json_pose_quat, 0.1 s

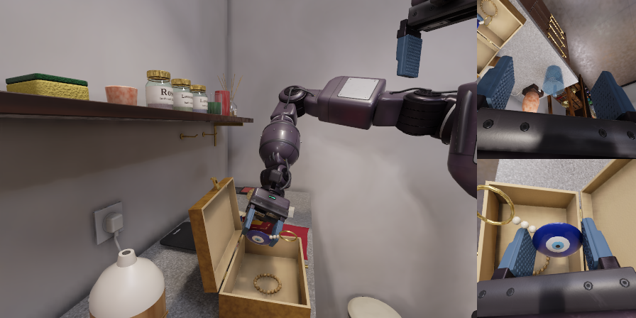R 553 -315 143, 64 53 -55, 76 -53 37, 57. L 457 -41 470, 0 0 -100, 0 100 0, 94. Camera 829 89 390, -47 -87 -15, -88 47 1
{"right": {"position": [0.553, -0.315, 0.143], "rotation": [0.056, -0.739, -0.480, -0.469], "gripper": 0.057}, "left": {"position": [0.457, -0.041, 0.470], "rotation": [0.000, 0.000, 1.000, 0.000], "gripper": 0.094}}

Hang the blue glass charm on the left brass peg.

{"right": {"position": [0.548, -0.324, 0.149], "rotation": [0.024, -0.734, -0.392, -0.554], "gripper": 0.048}}
